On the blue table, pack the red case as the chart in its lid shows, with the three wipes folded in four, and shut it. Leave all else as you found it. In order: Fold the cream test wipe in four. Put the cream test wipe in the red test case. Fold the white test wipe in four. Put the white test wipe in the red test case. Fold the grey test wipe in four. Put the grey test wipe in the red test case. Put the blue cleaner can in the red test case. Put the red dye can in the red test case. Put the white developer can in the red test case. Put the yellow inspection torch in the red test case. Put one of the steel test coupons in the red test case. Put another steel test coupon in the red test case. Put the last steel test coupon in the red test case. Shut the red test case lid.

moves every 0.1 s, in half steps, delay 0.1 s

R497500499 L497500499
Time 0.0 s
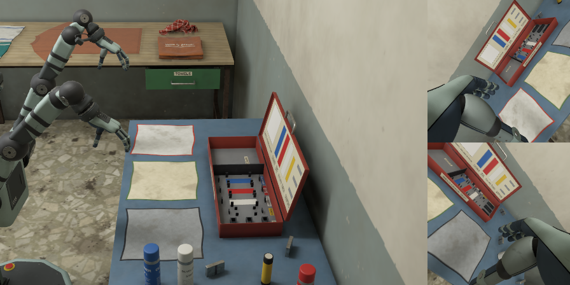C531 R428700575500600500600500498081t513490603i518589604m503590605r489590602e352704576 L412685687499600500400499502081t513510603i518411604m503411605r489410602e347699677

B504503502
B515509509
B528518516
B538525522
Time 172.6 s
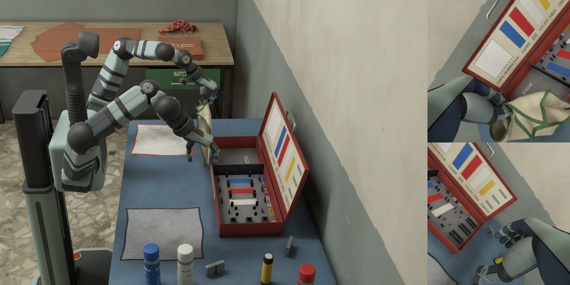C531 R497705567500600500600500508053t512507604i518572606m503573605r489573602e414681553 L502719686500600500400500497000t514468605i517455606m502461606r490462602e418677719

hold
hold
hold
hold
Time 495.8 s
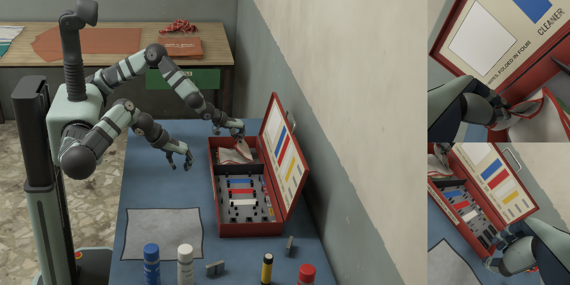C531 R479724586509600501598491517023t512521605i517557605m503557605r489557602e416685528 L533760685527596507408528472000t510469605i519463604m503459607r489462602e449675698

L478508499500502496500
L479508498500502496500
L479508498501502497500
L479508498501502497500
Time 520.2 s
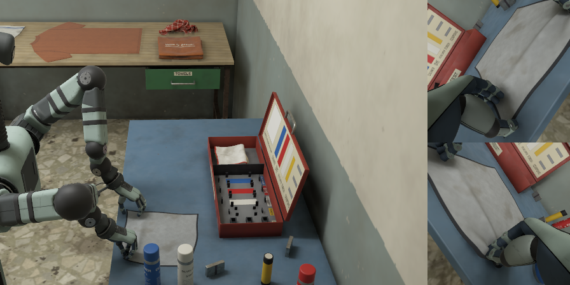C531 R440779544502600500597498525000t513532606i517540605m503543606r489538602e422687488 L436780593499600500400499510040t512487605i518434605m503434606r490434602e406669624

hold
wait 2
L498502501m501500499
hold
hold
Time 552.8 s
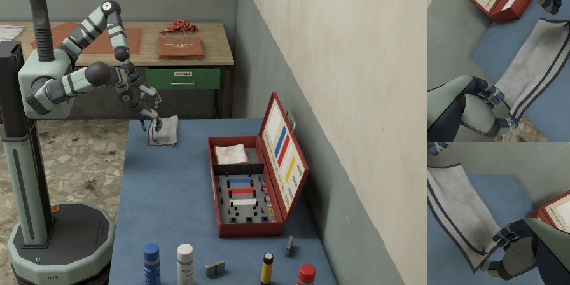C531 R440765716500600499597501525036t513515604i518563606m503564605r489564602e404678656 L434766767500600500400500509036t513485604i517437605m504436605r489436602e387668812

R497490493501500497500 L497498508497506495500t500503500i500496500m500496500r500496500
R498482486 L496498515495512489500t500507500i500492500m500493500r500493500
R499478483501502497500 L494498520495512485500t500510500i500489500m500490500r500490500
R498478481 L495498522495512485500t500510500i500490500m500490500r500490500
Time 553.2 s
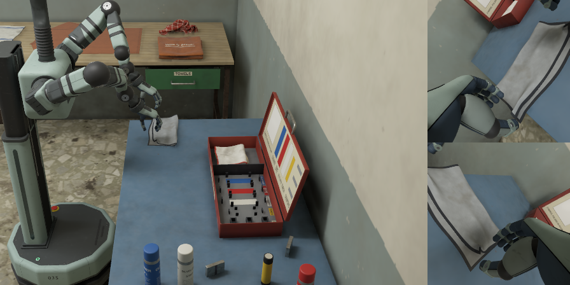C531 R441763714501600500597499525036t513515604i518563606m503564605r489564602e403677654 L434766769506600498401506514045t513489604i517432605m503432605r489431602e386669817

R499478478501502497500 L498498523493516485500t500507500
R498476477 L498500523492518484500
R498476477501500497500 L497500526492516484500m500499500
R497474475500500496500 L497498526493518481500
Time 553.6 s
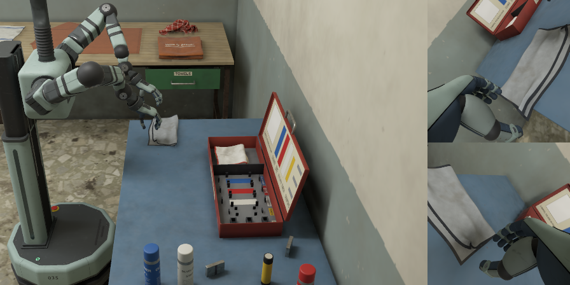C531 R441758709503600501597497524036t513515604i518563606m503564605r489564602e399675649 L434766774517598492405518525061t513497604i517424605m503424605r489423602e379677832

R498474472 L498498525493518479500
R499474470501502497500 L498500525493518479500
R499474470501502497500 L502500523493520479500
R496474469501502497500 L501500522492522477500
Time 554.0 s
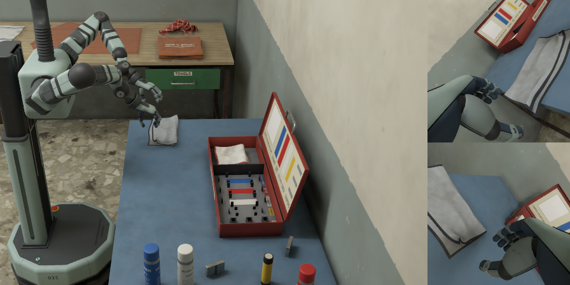C531 R441752703505600501597495523036t513515604i518563606m503564605r489564602e394674642 L434766779529594482413534536061t513498604i517424605m503424605r489423602e366692849

R498474468500502496500 L502500519492522477500
R498474468500502496500 L502500514492522477500
R498474468501502497500e475512465 L502502510492522477500
R497476466501502497500e475514465 L504502509489522476500
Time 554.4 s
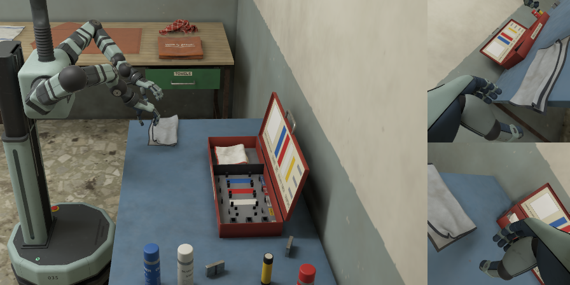C531 R441747696508600502597492522036t513515604i518563606m503564605r489564602e388673635 L435766783541586471427550546061t513498604i517424605m503424605r489423602e355705855

R499476465 L507502506484524481500
R500476467500504500500 L508504503483524486500
R499478465500506500500 L510508502482526489500
R497480466500506500500 L511510504482526489500
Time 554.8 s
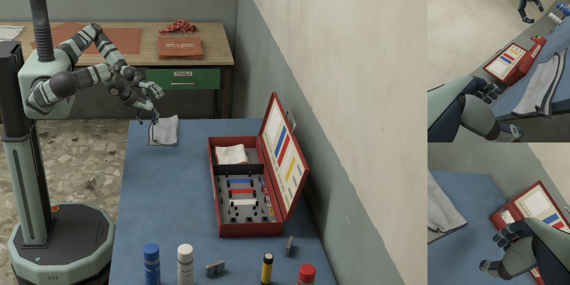C531 R441741689509600502598491519036t513515604i518563606m503564605r489564602e382676628 L437766783545576453444565551061t513498604i517424605m503424605r489423602e356709856

R498480468500504500500 L511512504482524489500
R498480468500504500500 L512514503482524489500
R498480468499504498500 L514516502482524489500
R496482469500504500500 L513518500482522489500
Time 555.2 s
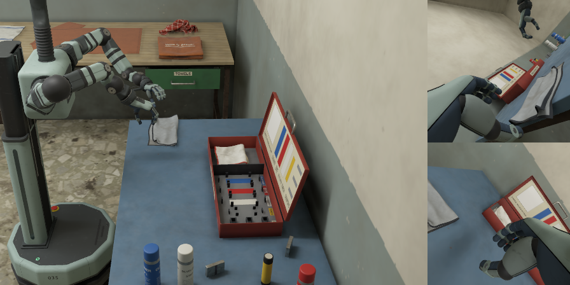C531 R441737682509600502598491516036t513515604i518563606m503564605r489564602e376677623 L440769784540564435460576551061t513498604i517424605m503424605r489423602e366713852

R497482470500504500500 L513518500482522489500
R497484470500506500500 L514518502482522489500
R497486470 L514520502482522491500
R498486472500504500500 L513520500485520491500e521596455
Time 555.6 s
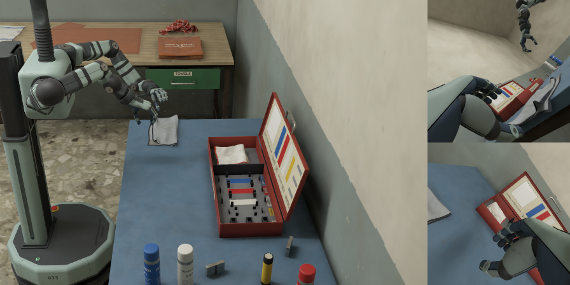C531 R441734675509600501599491512036t513515604i518563606m503564605r489564602e372679619 L444773784532551420475586545061t513498604i517424605m503424605r489423602e376727846

R498488477500504500500 L513518499487516491500e510598451
R497490479 L511516499488514492500e508600441
R496490482500502500500 L512516501490512493500e506594431
R497490484500504500500 L509516505491510495500
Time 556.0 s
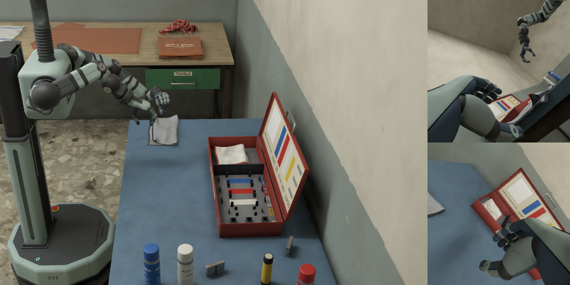C531 R441731670509600501599491510036t513515604i518563606m503564605r489564602e369681617 L446777783524541412486591539061t513498604i517424605m503424605r489423602e379748835

R497492484 L504512505492508497500
R498496490 Le498518486
L500496500e493494514
L500496500499500498500e489488523
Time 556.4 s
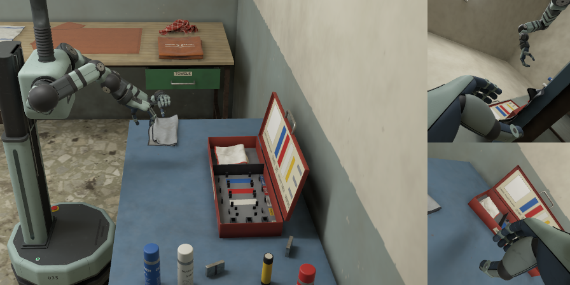C531 R440730668509600501599491509036t513515604i518563606m503564605r489564602e367682616 L447779784520537409490593535061t513498604i517424605m503424605r489423602e379759826

Le488488521
L498498501e489490518
R497496495 L504502500498504496500e504504494
R498494486500502500500 L509508500493510494500
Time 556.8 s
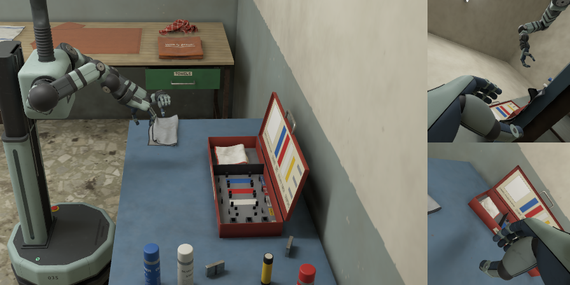C531 R440730668509600501599491509036t513515604i518563606m503564605r489564602e367682616 L448779784520536409491593535061t513498604i517424605m503424605r489423602e376756831

R499494487 L504510500492508497500
hold
R497498499
hold
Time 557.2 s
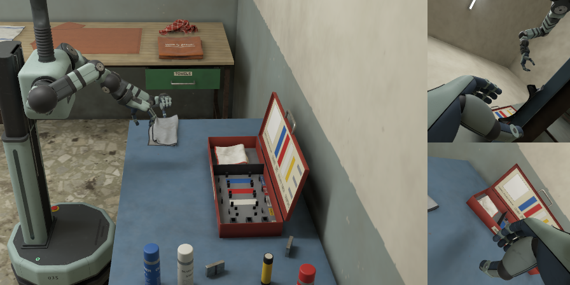C531 R441730666509600501599491508036t513515604i518563606m503564605r489564602e367683615 L449781784517531407494595531061t513498604i517424605m503424605r489423602e379759824

hold
L500498496
L500498491
L499500489
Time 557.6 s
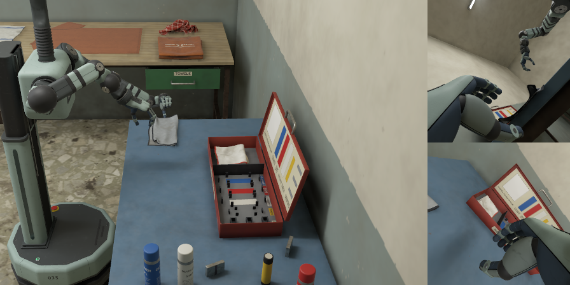C531 R441730666509600501599491508036t513515604i518563606m503564605r489564602e366683615 L449781783517532407494595531061t513498604i517424605m503424605r489423602e379759825

L499500489
L499498489
L499498487
L499500487
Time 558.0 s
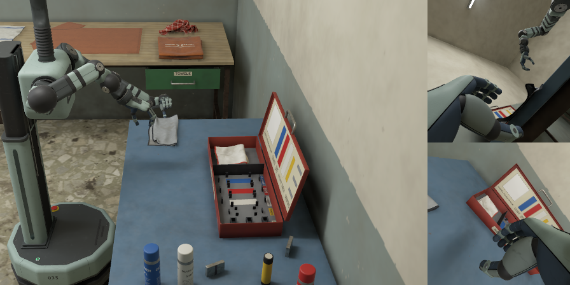C531 R441730666509600501599491508036t513515604i518563606m503564605r489564602e366683615 L449781781517532407494595531061t513498604i517424605m503424605r489423602e380759824

L499500489500502500500
L499500489
L501500488
L501500488
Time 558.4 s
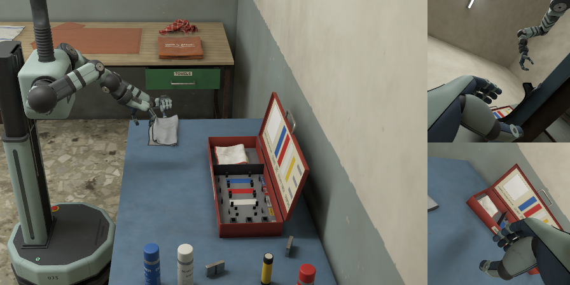C531 R441730666509600501599491508036t513515604i518563606m503564605r489564602e366683615 L450781779516532406494595531061t513498604i517424605m503424605r489423602e380760823

L499500489
L499498489
L499498489499500498500
L499500489
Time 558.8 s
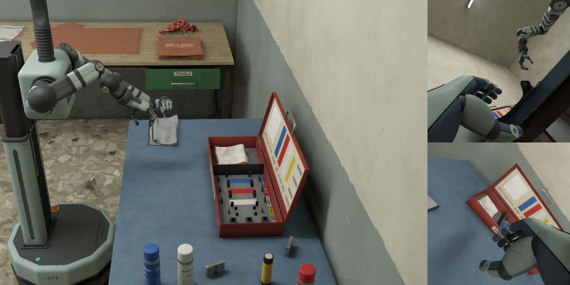C531 R441730666509600501599491508036t513515604i518563606m503564605r489564602e366683615 L450781776516532406494595531061t513498604i517424605m503424605r489423602e381760822

L499500489
L499500487
L499500487
L499500489
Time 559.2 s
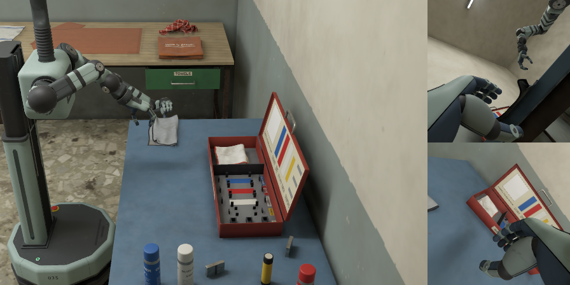C531 R441730666509600501599491508036t513515604i518563606m503564605r489564602e366683615 L451782773516531406495595531061t513498604i517424605m503424605r489423602e382760821

L499498489
L500498491
L499498494
hold
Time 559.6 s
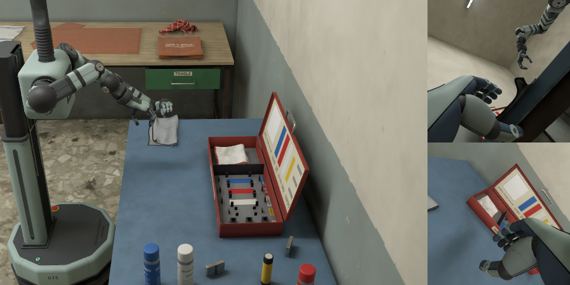C531 R441730666509600501599491508036t513515604i518563606m503564605r489564602e366683615 L451782771516531406495595531061t513498604i517424605m503424605r489423602e382760820

hold
Lt500499500i500501500m500501500r500501500
Lt500495500i500505500m500504500r500504500
Lt500494500m500505500r500505500
Li500505500m500505500r500505500
Lt500495500i500505500m500505500r500505500
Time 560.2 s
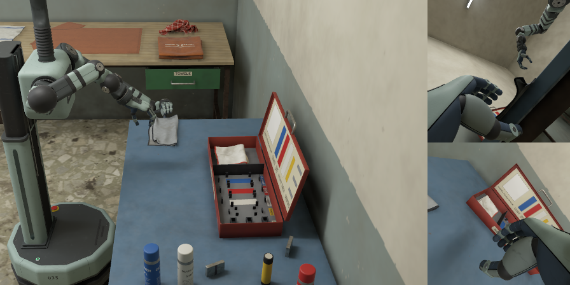C531 R441730666509600501599491508036t513515604i518563606m503564605r489564602e366683615 L451782771516531406495595531055t513494604i517428605m503427605r489426602e382760820

Lt500495500i500505500m500505500r500505500
Li500505500m500505500r500505500
Lt500496500i500505500m500505500r500505500
Lt500496500i500505500m500505500r500505500
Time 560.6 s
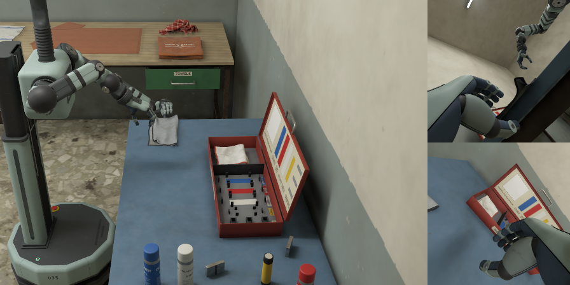C531 R441730666509600501599491508036t513515604i518563606m503564605r489564602e366683615 L451782771516531406495595531043t513489604i517433605m504432605r489432602e382760820

Lt500496500i500505500m500505500r500505500
Lt500496500i500505500m500505500r500505500
Lt500496500i500505500m500505500r500505500
Lt500496500i500505500m500505500r500505500
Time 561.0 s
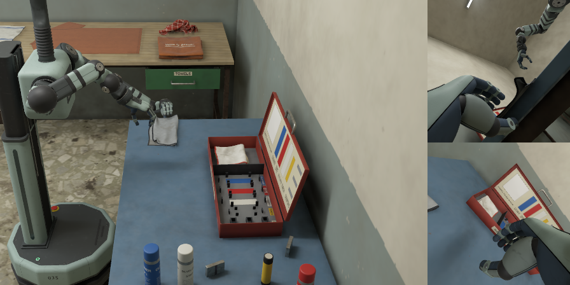C531 R441730666509600501599491508036t513515604i518563606m503564605r489564602e366683615 L451782771516531406495595531033t513485604i517439605m504438605r489438602e382760820

Lt500496500i500505500m500505500r500505500
Lt500496500i500505500m500505500r500505500
Lt500496500i500505500m500505500r500505500
Lt499496500i500505500m500505500r500505500
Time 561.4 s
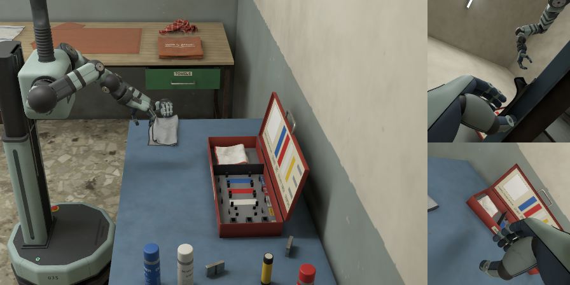C531 R441730666509600501599491508036t513515604i518563606m503564605r489564602e366683615 L451782771516531406495595531023t513480604i517445605m504444605r489444602e382760820

Lt499495500i500505500m500505500r500505500
Lt500495500i500505500m500505500r500505500
Lt500495500i500505500m500505500r500505500
Lt500495500i500505500m500505500r500505500
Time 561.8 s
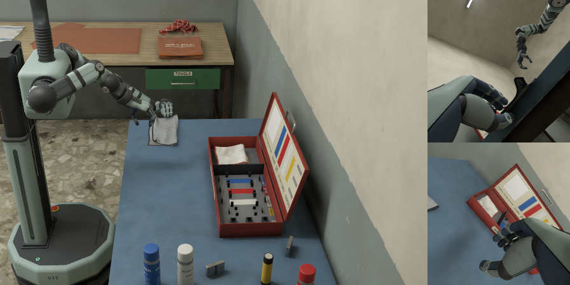C531 R441730666509600501599491508036t513515604i518563606m503564605r489564602e366683615 L451782771516531406495595531012t512475605i517451605m504450605r489450602e382760820

Lt500495500i500506500m500505500r500505500
Lt500495500m500505500r500505500
Lt500495500i500506499m500505500r500505500
Lt500495500i500506498m500506500r500506500
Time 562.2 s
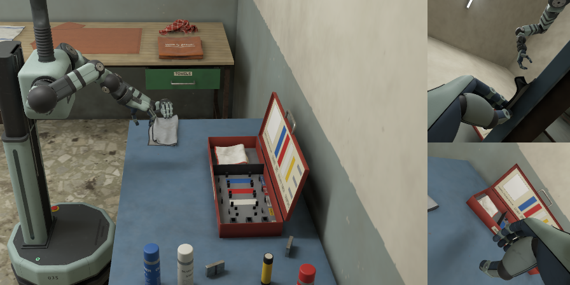C531 R441730666509600501599491508036t513515604i518563606m503564605r489564602e366683615 L451782771516531406495595531001t513470605i517456606m504456606r489456602e382760820

Lt500493499
Lt500494498i500502499m500503498
Lt501485495i499508497m500506496
Lt502477491i498513495m501508495
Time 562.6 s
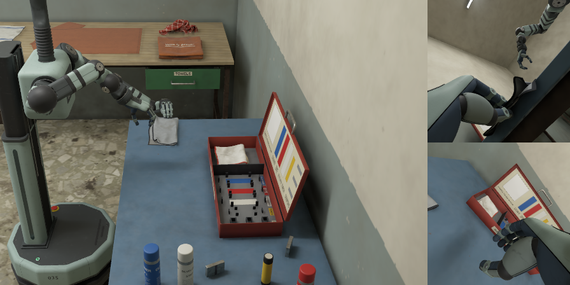C531 R440729666509600501599491508036t513515604i518563606m503564605r489564602e366683615 L451782771516531406495595531000t513470606i518458606m503458607r489461603e382760820

Lt503473488i498516493m501510495
hold
hold
hold
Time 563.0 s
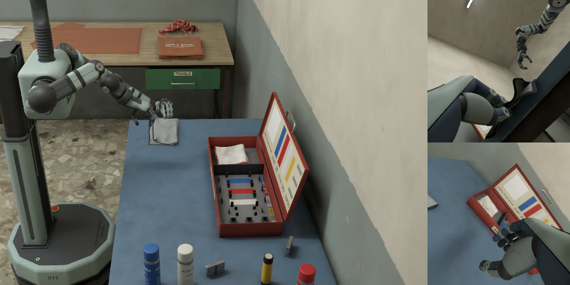C531 R440730666509600501599491508036t513515604i518563606m503564605r489564602e367683615 L451782771516531406495595531000t513469605i518459605m502459606r489461603e382760820

Lt503473488
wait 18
L499488498504502500500
L498478496510502502500
L498474496512500501500
L498472496512500501500
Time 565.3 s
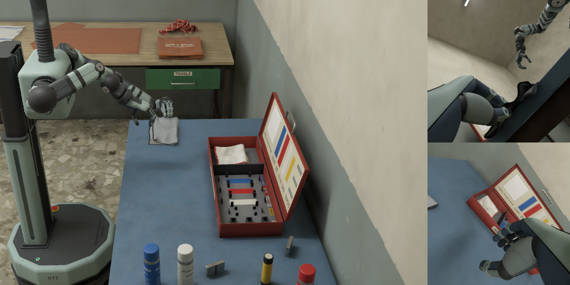C531 R441730666509600501599491508036t513515604i518563606m503564605r489564602e367683615 L451780771515535407494594534000t512469605i518459605m502459606r489461603e383757823

L499470494512500503500
L499472494514500502500
L498472492517500503500
L498470490520498504500
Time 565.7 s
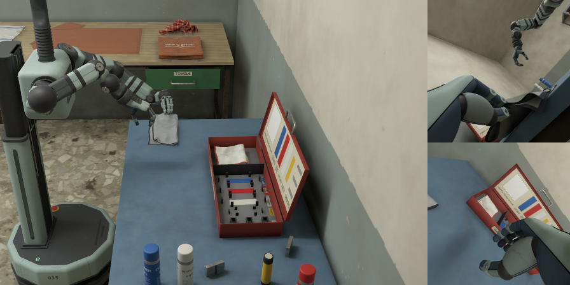C531 R441730666509600501599491508036t513515604i518563606m503564605r489564602e366683615 L451774770515544411493590543000t512469605i518459605m502459606r489461603e384747831

L499468487521496503500
L497468484523496502500
L498470481524498504500
L499472478525498506500
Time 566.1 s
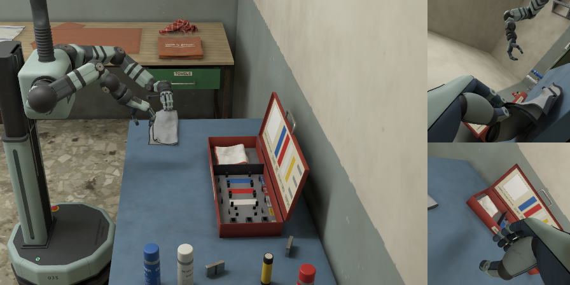C531 R441730666509600501599491508036t513515604i518563606m503564605r489564602e366683615 L452769767515558420489582557000t512469605i518459605m502459606r489461603e386730838

L500474476527496505500
L500478476527496505500
L500482471527496505500
L499484470527494505500
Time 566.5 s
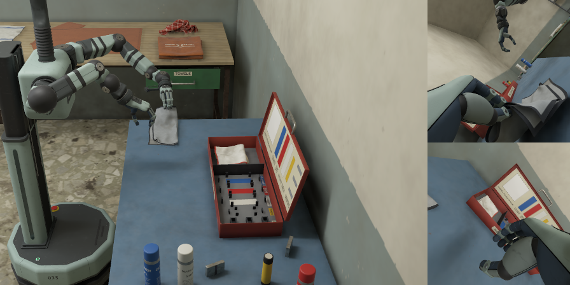C531 R441730666509600501599491508036t513515604i518563606m503564605r489564602e366683615 L452764762514573433484568571000t512469605i518459605m502459606r489461603e387714839

L501486469528494507500
L502488466528496507500
L501488464528496507500
L500490462528494507500
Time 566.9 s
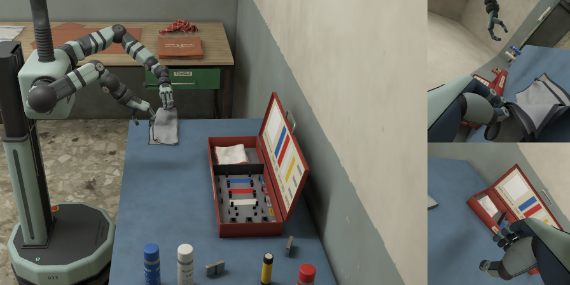C531 R440730666509600501599491508036t513515604i518563606m503564605r489564602e366683615 L452762756512586450478551583000t512469605i518459605m502459606r489461603e390702834

L499490461528494507500
L500492462528494507500
L500494462526494508500
L502496462526494508500
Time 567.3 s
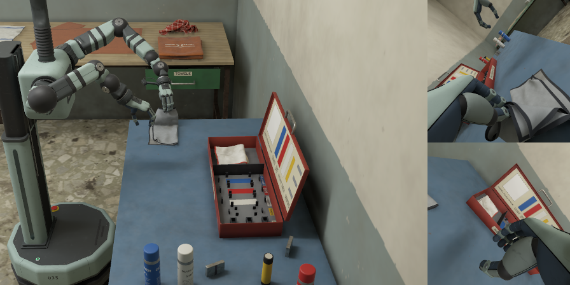C531 R441730666509600501599491508036t513515604i518563606m503564605r489564602e366683615 L453760748509595470472531591000t512469605i518459605m502459606r489461603e394691825

L503496463523494507500
L501498464520496506500
R496498502 L499502465519496507500
L500502467519496507500
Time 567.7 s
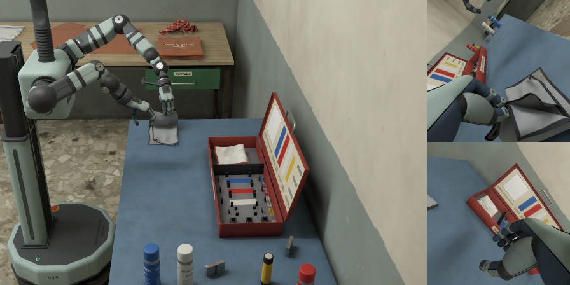C531 R441730665509600501599491508036t513515604i518563606m503564605r489564602e366683615 L454760741504599488467513594000t512469605i518459605m502459606r489461603e398684813

L502502466519496507500
L500504467519496507500
L499506470517496508500
L500506471516496506500
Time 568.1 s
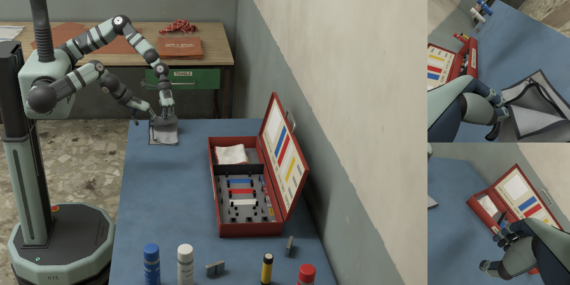C531 R440730665509600501599491508036t513515604i518563606m503564605r489564602e366683615 L454761733498600502464497593000t512469605i518459605m502459606r489461603e401680799

L501508473515496504500
L501508473513496505500
L502508475513496505500
L500508476513496505500
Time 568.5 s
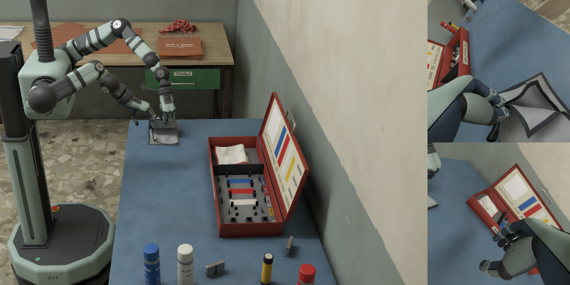C531 R440730665509600501599491508036t513515604i518563606m503564605r489564602e366683615 L455763727493599513461485591000t513469605i518459605m502459606r489461603e402680787

L499508478513498505500
L500506480511498504500
L499502487505498502500
hold
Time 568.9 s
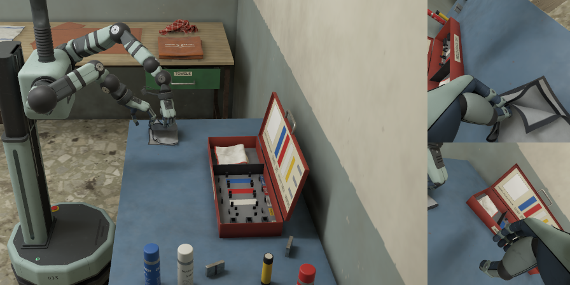C531 R440730665509600501599491508036t513515604i518563606m503564605r489564602e366683615 L455765722489597523460475588000t513469605i518459605m502459606r489461603e403682776

hold
hold
hold
hold
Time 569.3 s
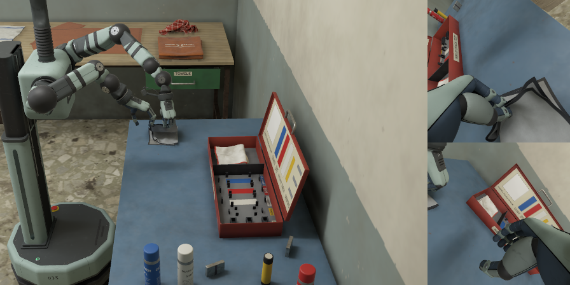C531 R440730666509600501599491508036t513515604i518563606m503564605r489564602e366683615 L455765722489597523460474588000t513469605i518459605m502459606r489461603e403682776

hold
hold
hold
L497490499503504501500
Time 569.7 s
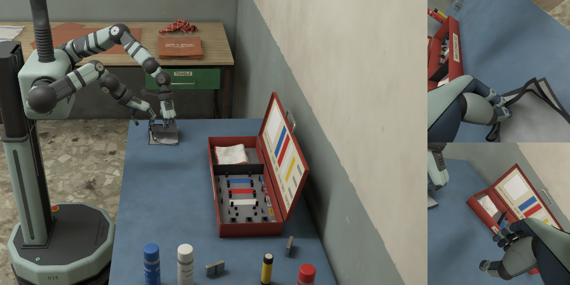C531 R440730665509600501599491508036t513515604i518563606m503564605r489564602e366683615 L455765721489597523460474588000t513469605i518459605m502459606r489461603e403682776

L498480496503506503500
L497476495505508502500
L497478493504508500500
L497478495504508500500
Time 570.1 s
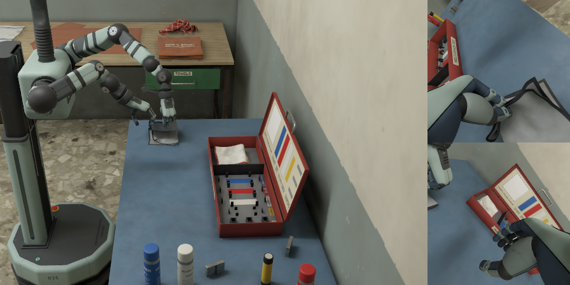C531 R440730665509600501599491508036t513515604i518563606m503564605r489564602e366683615 L455761720489596527465471589000t513469605i518459605m502459606r489461603e402681773

L498478496503508501500
L499486498503504501500
hold
L496498502
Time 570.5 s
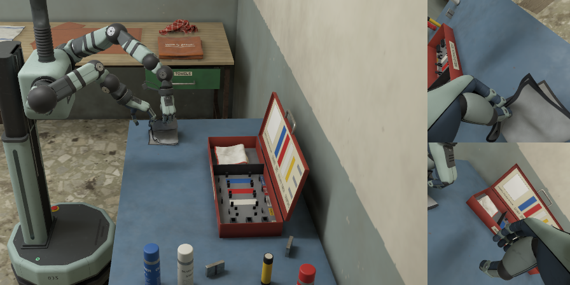C531 R440730665509600501599491508036t513515604i518563606m503564605r489564602e366683615 L455758719490595530469469590000t512469605i518459605m502459606r489461603e401680770

hold
hold
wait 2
B500495500
B500487500
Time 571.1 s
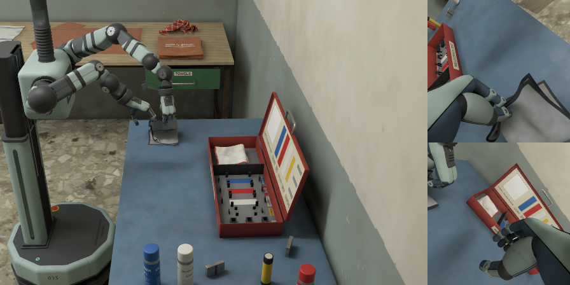C531 R440730665509600501599491508036t513515604i518563606m503564605r489564602e366683615 L455758719490595530468469590000t512469605i518459605m502459606r489461603e401680770

B500478501
B500470501
B500463501
B501456501
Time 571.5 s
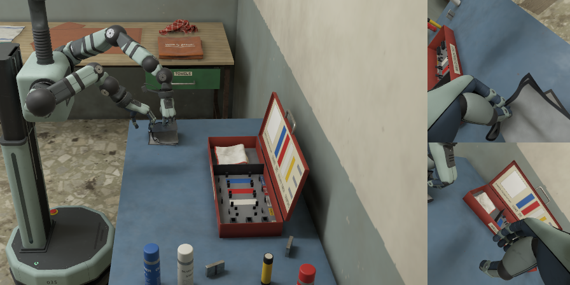C531 R441729657509600501599491508036t513515604i518563606m503564605r489564602e367683606 L456758711490595529468469590000t512469605i518459605m502459606r489461603e401680761

B501450502
B500446502
B500444502
B501443502
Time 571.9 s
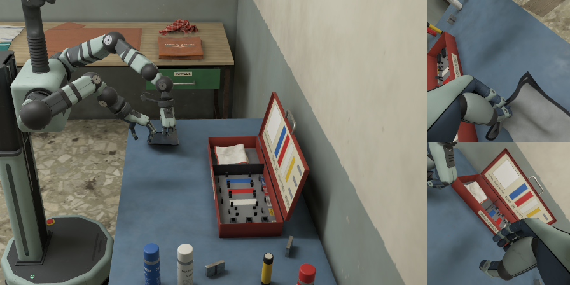C531 R443730636509600501599491509036t513515604i518563606m503564605r489564602e369683585 L458758690489595529468469589000t513469605i518459605m502459606r489461603e403680740

B501442501
B500443501
B500446502
B501451502
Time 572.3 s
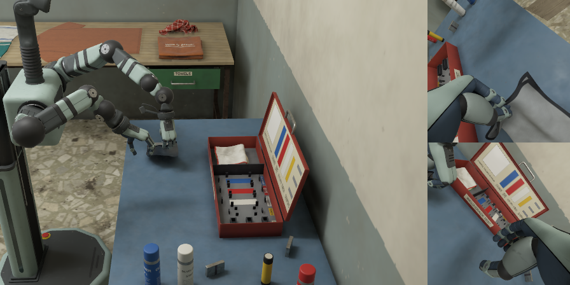C531 R446730611509600501599491509036t513515604i518563606m503564605r489564602e372683560 L460758665489595529467469589000t513469605i518459605m502459606r489461603e404680715

B501456501
B500463501
B500470501
B500478501
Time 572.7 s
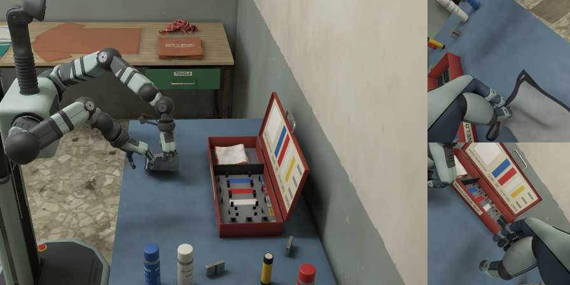C531 R448730591509600501599491509036t513515604i518563606m503564605r489564602e375682540 L462758645489595530467468589000t513469605i518459605m502459606r489461603e406680696

B500486500
hold
hold
hold
